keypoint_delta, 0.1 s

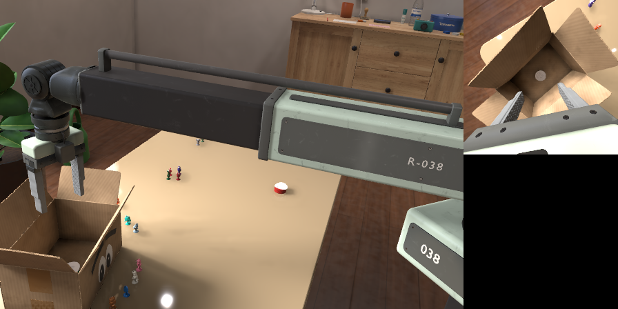R -329 498 779, 1 100 0, 57 0 82, 80. Camera 710, 3 43 90, 100 -7 0

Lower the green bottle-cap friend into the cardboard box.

R500481500
